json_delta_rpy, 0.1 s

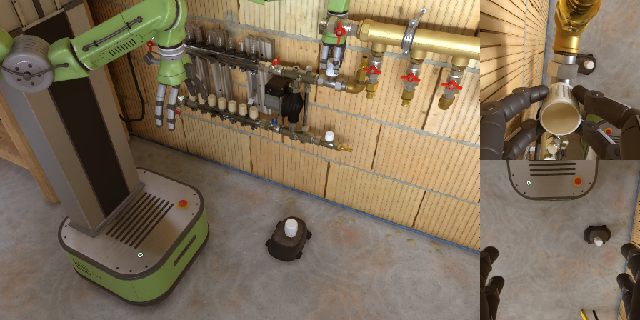R 317 31 810, 0 0 -100, 0 100 0, 126, tips 18 -74 147, 18 74 147, -18 74 147, -18 -74 147. L 557 490 743, 0 0 -100, 11 -99 0, 23, tips 19 20 146, 18 -19 146, -18 -13 144, -18 13 144. Camera 886 -622 1399, -39 62 -68, 87 48 -6

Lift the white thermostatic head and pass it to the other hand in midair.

{"right": {"position": {"x": 0.0, "y": 0.1, "z": 0.0}}, "left": {"position": {"x": -0.1, "y": 0.1, "z": 0.0}, "rotation": {"roll": 0.2, "pitch": -0.4, "yaw": 11.8}, "grip": 0.06}}
